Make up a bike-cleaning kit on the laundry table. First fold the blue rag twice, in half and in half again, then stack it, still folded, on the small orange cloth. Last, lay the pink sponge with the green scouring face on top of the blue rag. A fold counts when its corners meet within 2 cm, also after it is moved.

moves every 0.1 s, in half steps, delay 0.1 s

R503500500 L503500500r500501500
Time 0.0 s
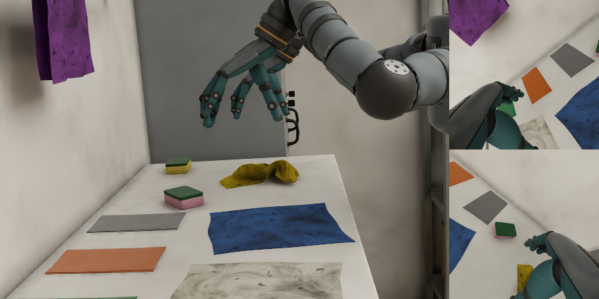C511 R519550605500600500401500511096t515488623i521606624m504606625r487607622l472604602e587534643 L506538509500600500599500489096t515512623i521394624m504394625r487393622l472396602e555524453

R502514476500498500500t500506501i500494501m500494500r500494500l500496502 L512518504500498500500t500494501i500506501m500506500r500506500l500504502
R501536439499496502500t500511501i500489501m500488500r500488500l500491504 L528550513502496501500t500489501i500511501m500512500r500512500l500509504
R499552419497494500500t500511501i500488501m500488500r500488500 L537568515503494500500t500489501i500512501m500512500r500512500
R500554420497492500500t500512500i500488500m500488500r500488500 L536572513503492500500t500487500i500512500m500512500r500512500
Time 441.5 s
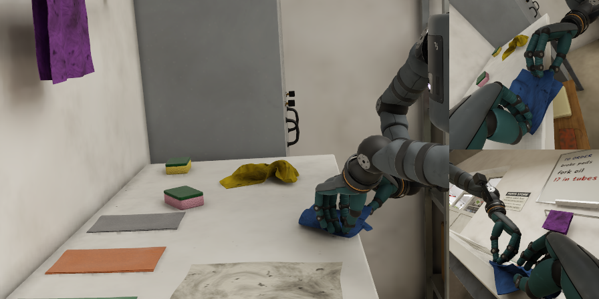C511 R563594546439547436460412474011t516533624i521558625m504559625r487555622l472558609e607557639 L551597524493598520530521407000t515458623i521447625m504447625r488451621l473449609e595551436

R503504503t499504500i500496500m500496500r500494500l500495500
Rt499504500i500496500m500496500r500494500l500495500
Rt500504500i500495500m500495500l500495500
Rt500504500i500495500m500495500l500496500
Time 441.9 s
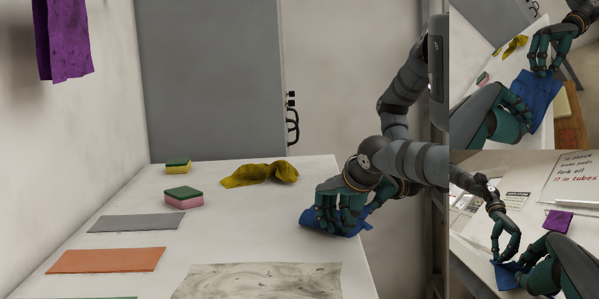C511 R564595547439547436460412474002t515536624i521554626m504554625r487548622l472552609e607558639 L551597524493598520530521407000t515458623i521447625m504447625r488451621l473449609e595551436

Rt500505500i500495499m500495500
Rt500506500i500494499m500495500
Rt500504499i500496499m500499500
Rt501510497i499494498m501497498
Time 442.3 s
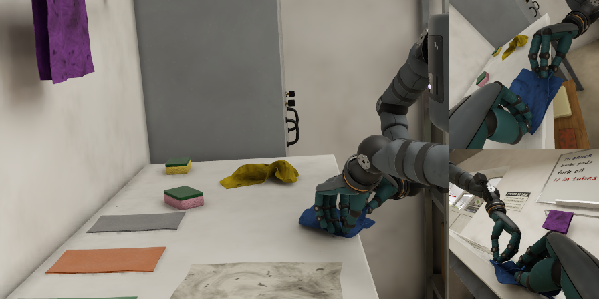C511 R564595547439547436460412474001t515536626i522552626m503551626r487548622l472549609e607558639 L551597524493598520530521407000t515458623i521447625m504447625r488451621l473449609e595551436

Rt501516495i499491497m501495498
Rt501519494i499490496m501494497
hold
Ri498490496
R504498498t501518494
R507498495
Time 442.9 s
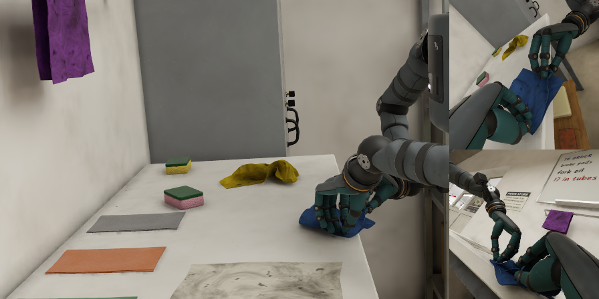C511 R564595547439547436460412474000t515537625i522552626m504551626r487548622l472549609e607558639 L551597524493598520530521407000t515458623i521447625m504447625r488451621l473449609e595551436

R508498493
R511498493
R511500493
R511500493
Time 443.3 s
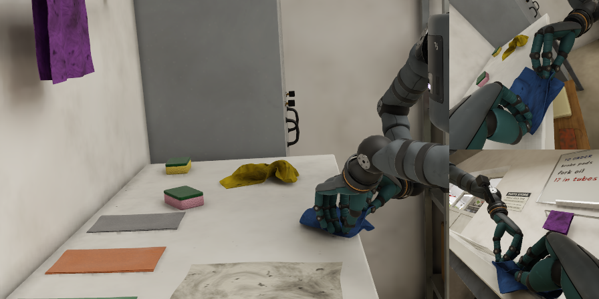C511 R565594545439547436460412474000t515537625i521552626m504551626r487548622l472549609e607558638 L551597524493598520530521407000t515458623i521447625m504447625r488451621l473449609e595551436

R509500495
R508502496
R505502497
hold
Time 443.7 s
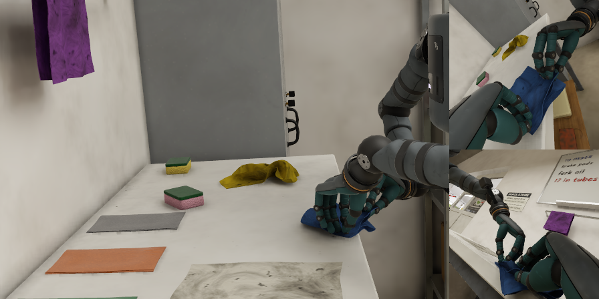C511 R567595544439547436460412474000t515537625i521552626m504551626r487548622l472549609e608559638 L551597524493598520530521407000t515458623i521447625m504447625r488451621l473449609e595551436

hold
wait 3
R501500498t501515495i500492497m500497498r500502500l500502500
R500498497t501504497i500501499m500505499r500508500l499508501
R500498497t500493499i500512500m500513500r499520502l499515501
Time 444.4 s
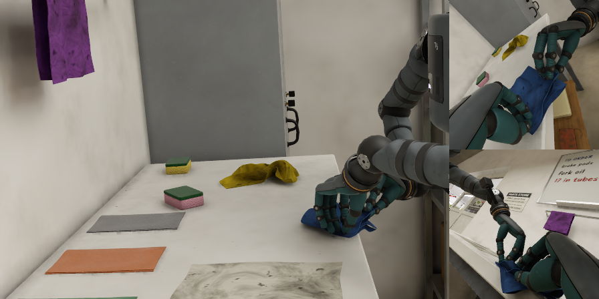C511 R567595544439547436460412474000t515537625i522552626m504551626r487548622l472550609e608559637 L551597524493598520530521407000t515458623i521447625m504447625r488451621l473449609e595551436

R500496497t500490499i499513499m500513499r500514500l500517500
R498496499t500488500i500513499m500512500r501508499l501511499
Rt500494500i500506500m500506500r501504498l501506499
R502498501m500502500
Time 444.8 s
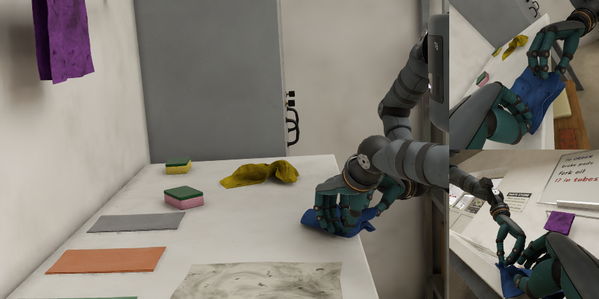C511 R566594543439547436460412474023t515528624i521565625m504566625r488563622l472567609e607559637 L551597524493598520530521407000t515458623i521447625m504447625r488451621l473449609e595551436

R503498503
R509502508
R516504513
R520502516
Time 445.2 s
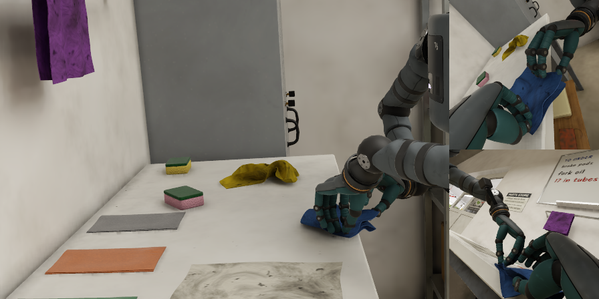C511 R567594545439547436460412474025t515527624i521567626m504567625r488567621l472568609e608559638 L551597524493598520530521407000t515458623i521447625m504447625r488451621l473449609e595551436

R522496520
R521488528
R518478532
R508466538
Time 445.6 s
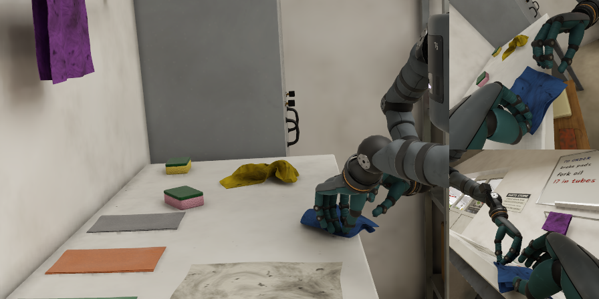C511 R571593550439547436460412474025t515527624i521567626m504567625r488567621l472568609e612554642 L551597524493598520530521407000t515458623i521447625m504447625r488451621l473449609e595551436

R503460538
R501472524
hold
hold
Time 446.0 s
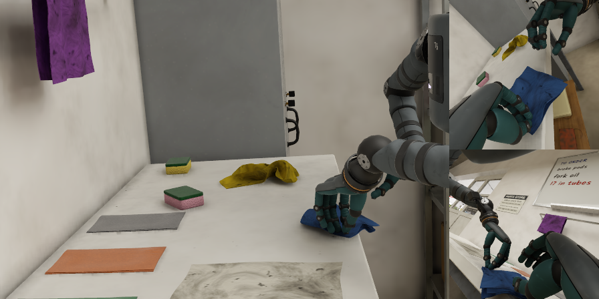C511 R572586556439547436460412474025t515527624i521567626m504567625r488567621l472568609e614546647 L551597524493598520530521407000t515458623i521447625m504447625r488451621l473449609e595551436

hold
hold
hold
R474496500511500496500 Lt500504502i500498501m500498501r500498500l500499500
R446492500523500490500 Lt500508502i500494501m500494501r499492501l499494500
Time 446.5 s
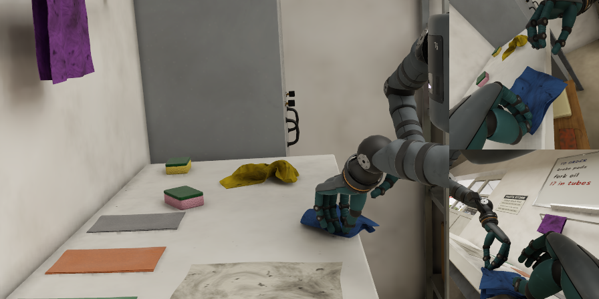C511 R570586556440550437459414471025t515527624i521567626m504567625r488567621l472568609e614545647 L551597524493598520530521407000t515458623i521447625m504446625r488451621l473449609e595551436

R438490496527500489500 Lt500513502i500489501m500489501r500485500l499486501
R443492495529500490500 L503502500t500506501i500496500m500497500r500492500l500494500
R445494491529500490500 L504490495504498501500t500512502i500492500m500494500r500492500l500493500
R449496487526500490500e467496496 L505476494510496503500t500518501i500490499m500491500r500490500l501492499
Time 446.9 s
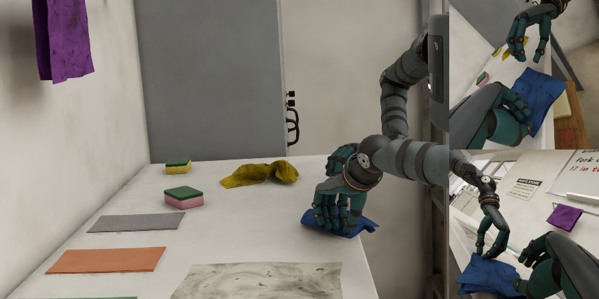C511 R556585556445567450452426453025t515527624i521567626m504567625r488567621l472568609e611542648 L551596524493598521531522408009t515464624i521440625m504440625r487440622l472440610e595550435

R459500484523500490500 L505468494516496505500t501525500i500485500m500485500r500486500l500488500
R469504488519500492500 L508470493519494508500i500483500m500483500r500484500l500481500
R479510494511502496500 L511474493522492508500t500516500i500483500m500483500r500486500l499479500
R488518498 L519478495525492510500t500509500i500487500m500487500r500486500l500483499
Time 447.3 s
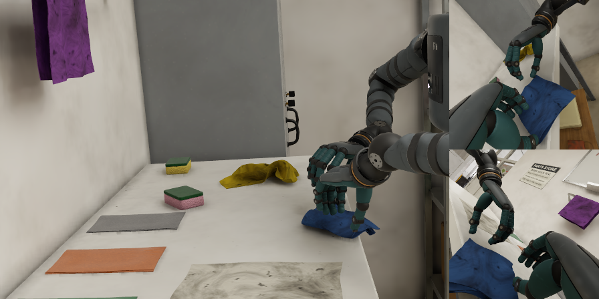C511 R548586553449576460448436444025t515527624i521567626m504567625r488567621l472568609e603542647 L552589523487593534534536413052t515488624i521421625m504421625r487422622l472419610e599540430

R494520501 L519486495522492510500m500492500e500440484
R499514502502500501500 L517492495516492508500t500502500e484446492
R499508502 L514492496515492507500e488456496
R499508502500500500500 L517492495515494507500
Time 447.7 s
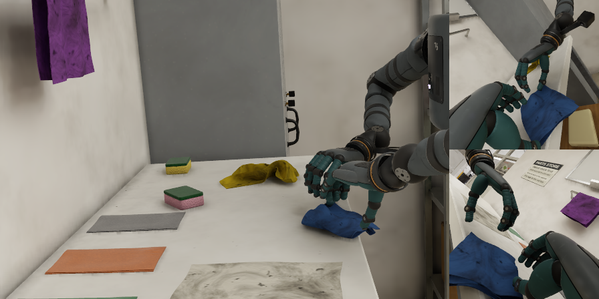C511 R547590553449576461448436443025t515527624i521567626m504567625r488567621l472568609e603544646 L555587522479586546536551422065t515494624i521413625m504413625r487413622l472410609e598527427

R499506502 L521492496518494507500
R497504503 L528494497522490510500
R495504506 L532496495524486515500
R492504509 L534500496526484516500
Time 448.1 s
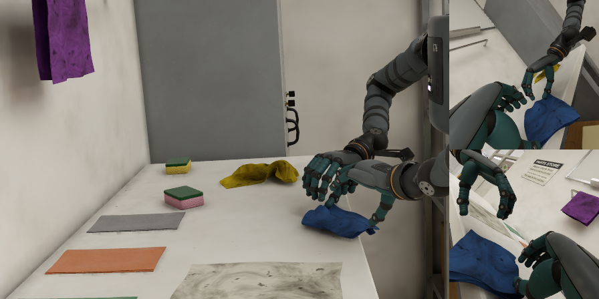C511 R546591554449576460448436443025t515527624i521567626m504567625r488567621l472568609e603544646 L560585521468576557537565434065t515494624i521413625m504413625r487413622l472410609e599525427

R490504512 L533504506526482516500
R491502511 L535510523525478517500e536578513
R494498511 L537518537523478516500e552598524
R495494509 L536524545520480516500e556602535
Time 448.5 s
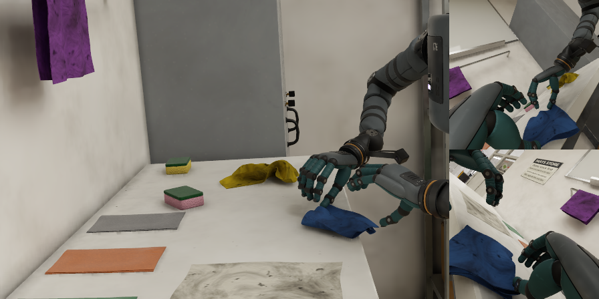C511 R544591556449576460448436443025t515527624i521567626m504567625r488567621l472568609e603543646 L567587525450559564537581454065t515494624i521413625m504413625r487413622l472410609e607540430

R498490506 L527528543514482514500e548590542
R501480506 L519530534511486509500e535570539
R507474511 L511534524506490505500e525552536
R517468517 L508542519503492503500e516544534
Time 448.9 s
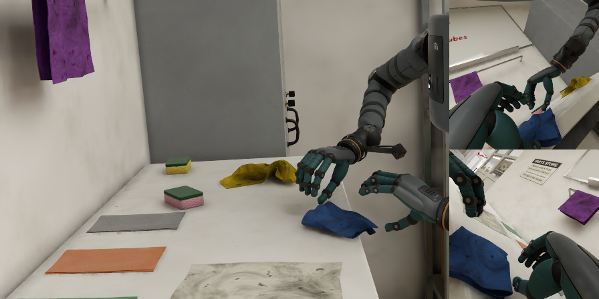C511 R544587558449576460448436443025t515527624i521567626m504567625r488567621l472568609e605540648 L571593533438549562534587465065t515494624i521413625m504413625r487413622l472410609e615557438

R520468519 L507540513503494503500
R512482510 L503522505
R504494501
hold
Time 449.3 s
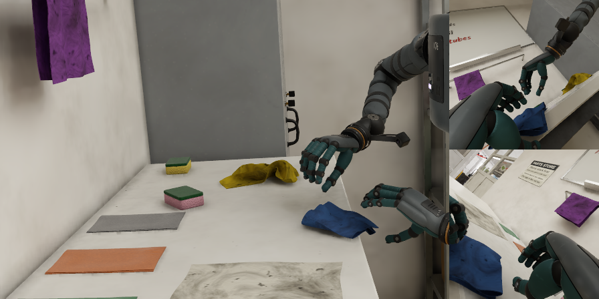C511 R546583561449576460448436443025t515527624i521567626m504567625r488567621l472568609e608536650 L572598535436547561534588468065t515494624i521413625m504413625r487413622l472410609e617562442

hold
hold
L491506511t500501500i500499500m500499500r500499500l500499500
L478510524t500503500i500496500m500497500r500497500l500497499
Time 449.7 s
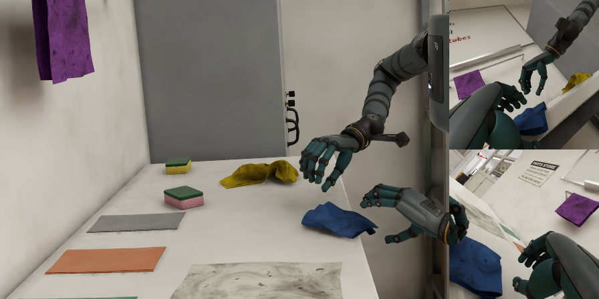C511 R546583561449576460448436443025t515527624i521567626m504567625r488567621l472568609e608536650 L570599536436547561534588468066t515494624i521413625m504413625r487413622l472410609e616563443

L470508530l500498499
L468502530
L470498527r500499500
L475494524
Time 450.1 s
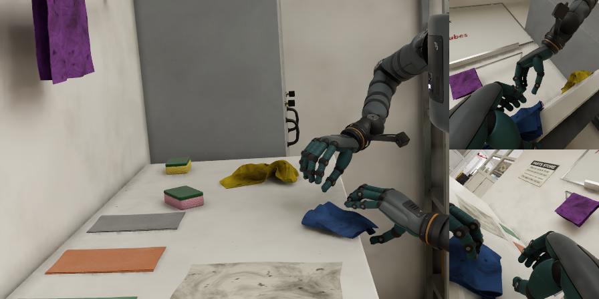C511 R546583561449576460448436444025t515527624i521567626m504567625r488567621l472568609e608536650 L563600543436547561534588468071t515496624i521410625m504410625r487410622l473411609e615568448

L483482517
L491468511
L497464503
L500466500
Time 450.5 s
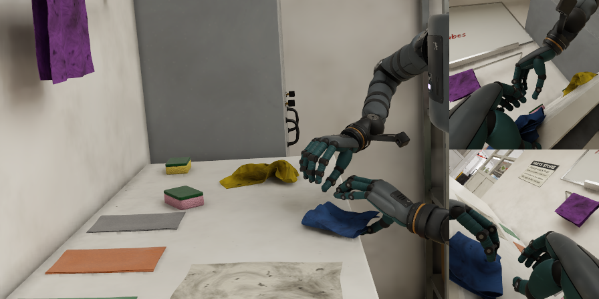C511 R546583561449576460448436444025t515527624i521567626m504567625r488567621l472568609e608536650 L560594545436547561534588467071t515496624i521410625m504410625r487410622l473411609e615568448

L501464498
L503466500
L503478500
hold
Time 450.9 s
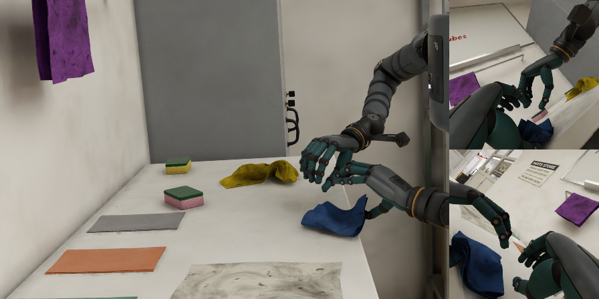C511 R546583561449576460448436444025t515527624i521567626m504567625r488567621l472568609e608536650 L561587546436547561534588467071t515496624i521410625m504410625r487410622l473411609e617567447

hold
hold
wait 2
L498500499495492496500
L494502498492482491500e538510520
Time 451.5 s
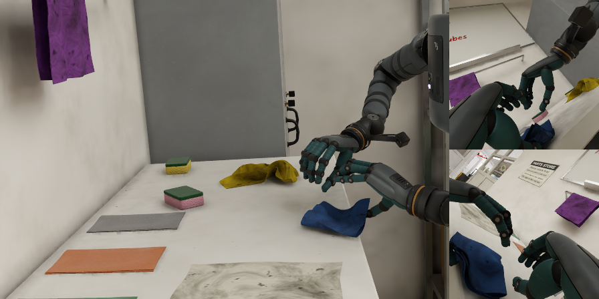C511 R546583561449576460448436443025t515527624i521567626m504567625r488567621l472568609e608536650 L560588545436548560535588467071t515496624i521410625m504410625r487410622l473411609e618567448

R503500500 L496504499492478488500
L497504497490478490500
L500502497495486493500
L500500497
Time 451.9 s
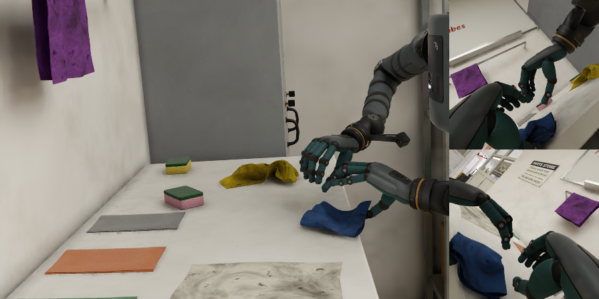C511 R546583561449576460448436444025t515527624i521567626m504567625r488567621l472568609e608536650 L559589545432557546547582468071t515496624i521410625m504410625r487410622l473411609e628569453

L500498497500500500500
hold
L503500500
hold
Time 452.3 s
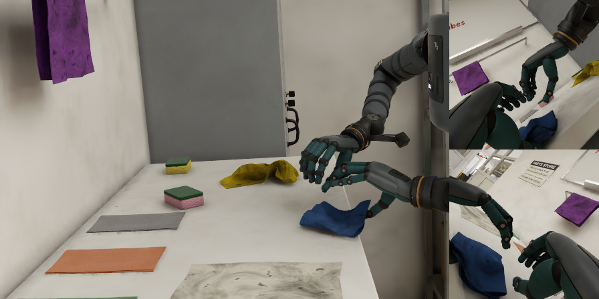C511 R546583561449576460448436444025t515527624i521567626m504567625r488567621l472568609e608536650 L559588544432557546547582468071t515496624i521410625m504410625r487410622l473411609e628569453

hold
L511514496503504505500
L518528494508508512500
L519532492510512516500
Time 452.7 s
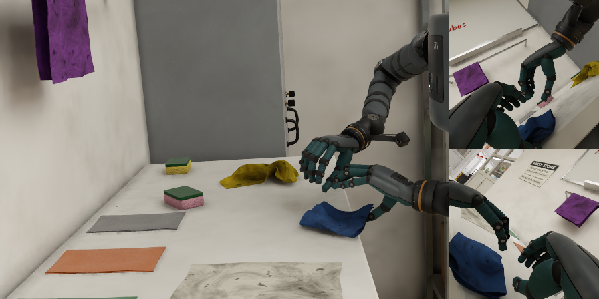C511 R546583561449576460448436444025t515527624i521567626m504567625r488567621l472568609e608536650 L561592544431553549543585469072t515496624i521409625m504410625r487410622l473411609e625569452

L519532490512514517500
L516534490516514518500
L509536492518514519500
L507534495518510519500
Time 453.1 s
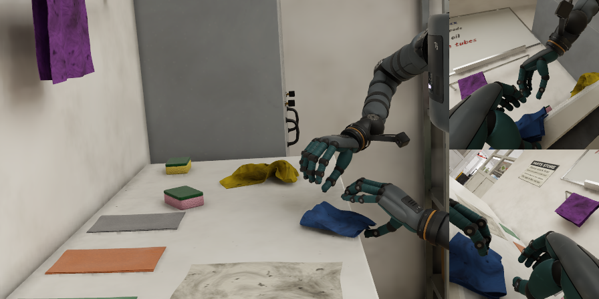C511 R546583561449576460448436443025t515527624i521567626m504567625r488567621l472568609e608536650 L563599543430536562527593476072t515496624i521409625m504410625r487410622l473411609e615571451

L504532498518508519500
L503520500511504512500
hold
L501500498500500500500
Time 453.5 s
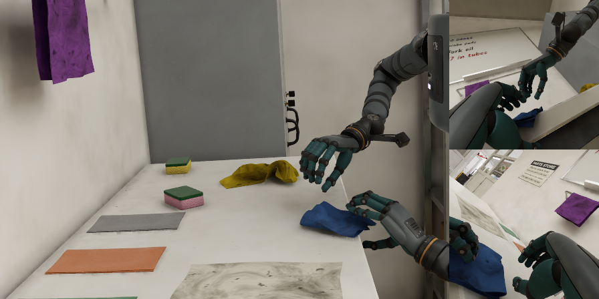C511 R546583561449576460448436444025t515527624i521567626m504567625r488567621l472568609e608536650 L564602543430524567518597483072t515496624i521409625m504410625r487410622l473411609e613574456

hold
L500498500500502500500
L494492508500510500500
L489486514500520500500
L494480511500516500500
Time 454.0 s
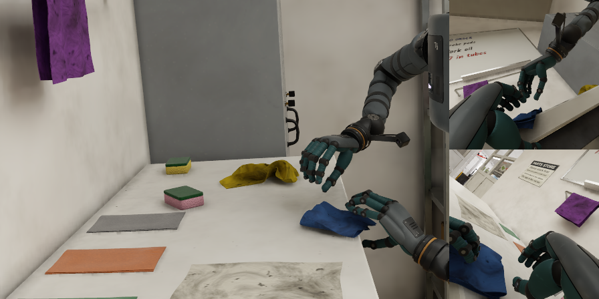C511 R546583561449576460448436444025t515527624i521567626m504567625r488567621l472568609e608536650 L563601544433524571516597482072t515496624i521409625m504410625r487410622l473411609e609574455

L500478503
L508482499
L513488497500500500500
L519494495
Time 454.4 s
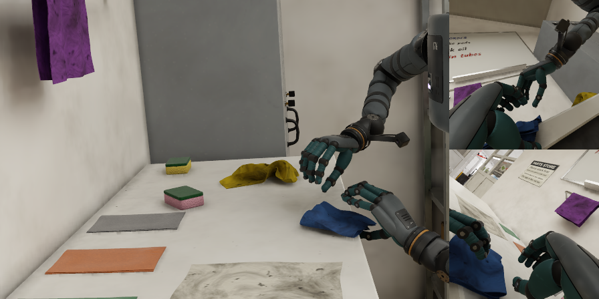C511 R546583561449576460448436444025t515527624i521567626m504567625r488567621l472568609e608536650 L563597545437524574516597481072t515496624i521409625m504410625r487410622l473411609e609572452

L525496495
L527494496
L527492496
L525486497
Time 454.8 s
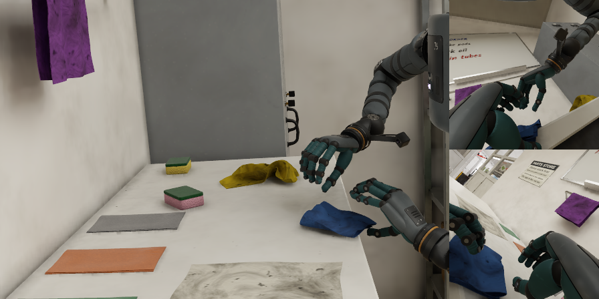C511 R546583561449576460448436444025t515527624i521567626m504567625r488567621l472568609e608536650 L568596545437524574516597481072t515496624i521409625m504410625r487410622l473411609e612571451

L524484496
L525490495
L526500493e502496494
L519514492
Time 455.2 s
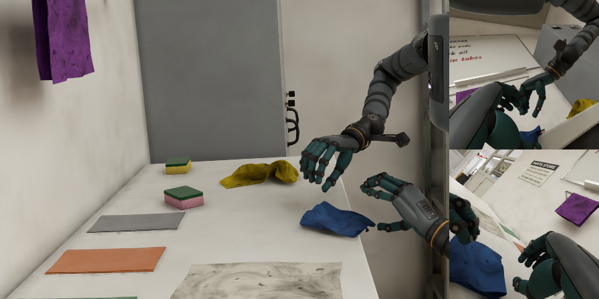C511 R546583561449576460448436444025t515527624i521567626m504567625r488567621l472568609e608536650 L574594544437524574516597481072t515496624i521409625m504410625r487410622l473411609e614569449

L505528491
L496532492
L488530496
L470522499
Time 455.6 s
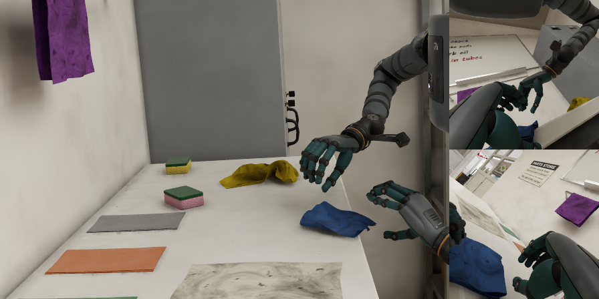C511 R546583561449576460448436443025t515527624i521567626m504567625r488567621l472568609e608536650 L574599542437524574516597482072t515496624i521409625m504410625r487410622l473411609e613571451

L456514500
L470506499
hold
hold
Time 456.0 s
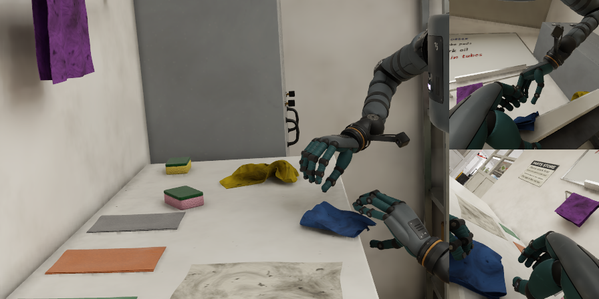C511 R546583561449576460448436444025t515527624i521567626m504567625r488567621l472568609e608536650 L567602542437524574516597481072t515496624i521409625m504410625r487410622l473411609e610572453

hold
L486498504508490509500
L472496509514480514500
L478488508511484509500
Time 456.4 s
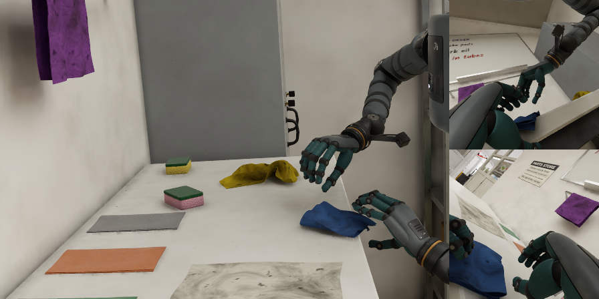C511 R546583561449576460448436443025t515527624i521567626m504567625r488567621l472568609e608536650 L565602543433518571512598486072t515496624i521409625m504410625r487410622l473411609e610575457

L490482502505494504500
L500478500
L504478498
L508480499
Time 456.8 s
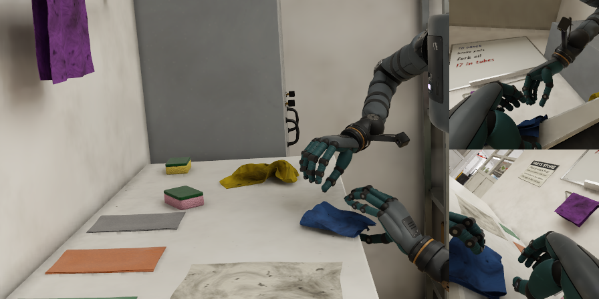C511 R546583561449576460448436444025t515527624i521567626m504567625r488567621l472568609e608536650 L563597543429514569510599490072t515496624i521409625m504410625r487410622l473411609e611575457

L510480500
L510478500497500497500
L508476499494500495500
L504474501493500492500
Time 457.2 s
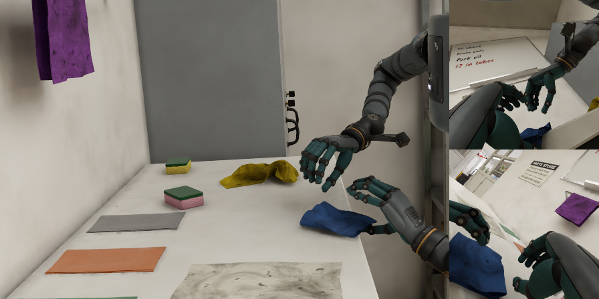C511 R546583561449576460448436444025t515527624i521567626m504567625r488567621l472568609e608536650 L564593544429517568512599488072t515496624i521409625m504410625r487410622l473411609e613573453

L500474503492500491500
L495476503492500491500
L493478505492500491500
L497486503
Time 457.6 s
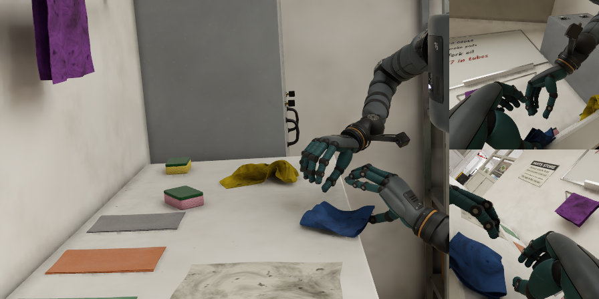C511 R546583561449576460448436444025t515527624i521567626m504567625r488567621l472568609e608536650 L564588544430526567519597482072t515496624i521409625m504410625r487410622l473411609e614569449

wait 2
L501500498
Lt500498500i500501500m500501500r500501500l499499500
L501500498498500499500t500494500i500505500m500505500r500504500l499503500
L503504500r500505500
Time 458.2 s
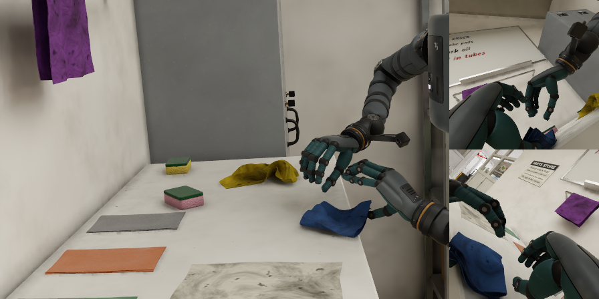C511 R546583561449576460448436444025t515527624i521567626m504567625r488567621l472568609e608536650 L563587545431528567520596481070t515496624i521410625m504410625r487410622l473411609e614569449

L503506500497498497500t500495500i500505500m500505500r500505500l500503500e496500499
L501506498497498497500t500495500i500505500m500505500r500505500l500504500e496498499
L501504498497500497500t500495500i500505500m500505500r500505500l500504500
L501506498497500497500i500505500m500505500r500505500l500504500
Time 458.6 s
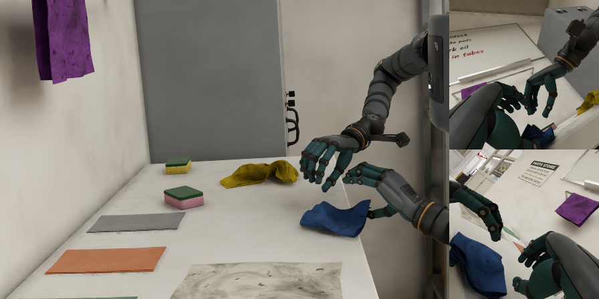C511 R546583561449576460448436444025t515527624i521567626m504567625r488567621l472568609e608536650 L563588545431530565522595479057t515489624i521417625m504417625r487416622l473416610e614569449

L501506498497500497500t500496500i500505500m500505500r500505500l500503500
L501506498497500497500t500496500i500505500m500505500r500505500l500504500
L503504497497500497500t500496500i500505500m500505500r500505500
L504504498497500497500t500496500i500505500m500505500r500505500l500503500
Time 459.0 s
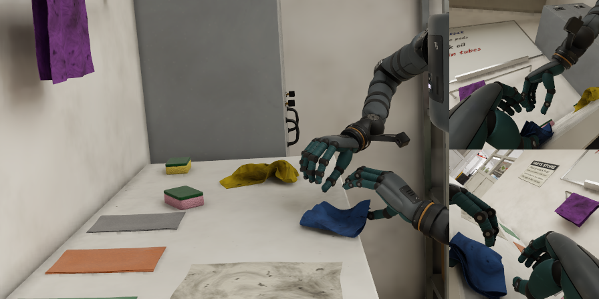C511 R546583561449576460448436444025t515527624i521567626m504567625r488567621l472568609e608536650 L563589544431534565524594477046t515485624i521423625m504423625r487422622l473421609e614568449

L503506500497500497500t500496500i500505500m500505500r500505500l500504500
L501506498498500496500t500496500i500505500m500505500r500506500
L501504498498500496500t500496500i500505500m500505500r500506500l500504500
L501504498497500497500t500496500i500505500m500505500r500506500l500504500
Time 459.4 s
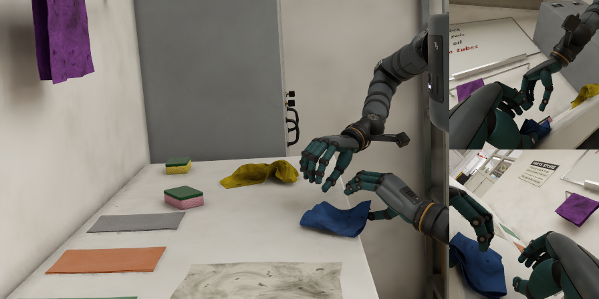C511 R546583561449576460448436444025t515527624i521567626m504567625r488567621l472568609e608536650 L563591544433537564527593475036t515480624i521429625m504429625r487429622l473425609e615568448

L503506497t500496500i500505500m500505500r500506500l500504500
L504506498497500497500t500496500i500505500m500505500r500506500l500504500
L504504498t500496500i500505500m500505500r500506500l500505500
L501504498497500497500t500495500i500505500m500505500r500506500l500505500
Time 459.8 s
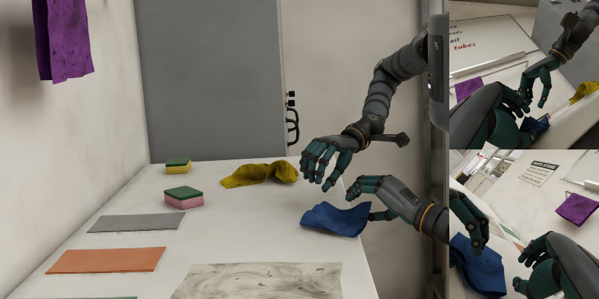C511 R546583561449576460448436444025t515527624i521567626m504567625r488567621l472568609e608536650 L564592544433540563528592472026t516476624i521435625m504435625r487436622l473430609e615568448

L501506498498500496500t499495500i500505500m500505500r500506500l500505500
L504504498498500496500t499495500i500505500m500505500r500506500l500505500
L504504498497500497500t500495500i500505500m500505500r500506500l500506500
L503504497497500497500t500495500i500506500m500505500r500506500l500506500
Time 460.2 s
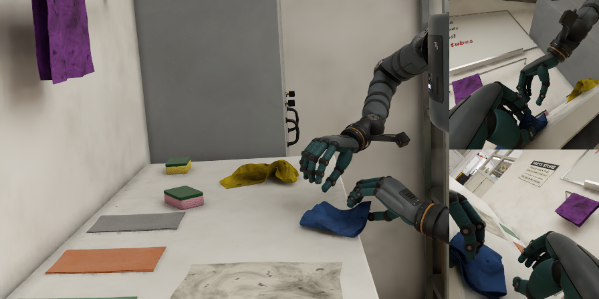C511 R546583561449576460448436444025t515527624i521567626m504567625r488567621l472568609e608536650 L564593544434542563531591471015t515471624i521440626m504441625r487443622l473436609e615567448

L503506497497500497500t500495500i500506500m500505500r500506500l500506500
L503506497497500497500t500495500i500506500m500505500r500506499l500506500
Lt500495500i500506500m500506500r500505499l500506500
Lt500494500i500507499m500506500l500506500
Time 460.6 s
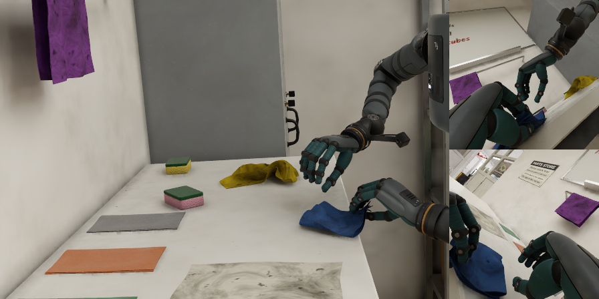C511 R546583561449576460448436444025t515527624i521567626m504567625r488567621l472568609e608536650 L564595543435545561533589469004t515466625i522446626m504447626r487451622l473444610e616567447

Lt500492499m500506499l500506500
Lt501490498i499506498m500503499
Lt502481494i498511496m501505497
Lt502474491i498515494m501507496
